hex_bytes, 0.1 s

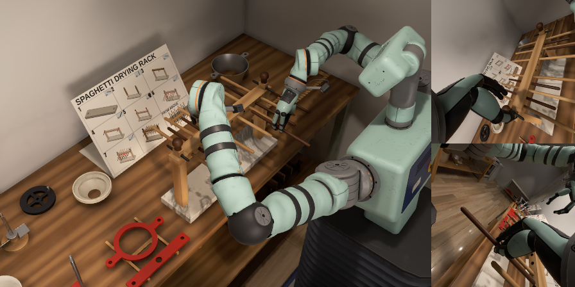R 203 987 1029, -7 99 -8, -64 -11 -76, 5, tips 13 33 105, 19 51 107, 2 51 107. L -35 864 901, 0 100 0, 33 0 -94, 35, tips 12 -16 105, 18 -63 105, 4 -63 105. Base. Camera 1250, 0 72 70, 100 -1 0

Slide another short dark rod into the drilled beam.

7FF808835800800800FFF80080080080080080080080080080080080080080080092C800800800800800800800800800800800800
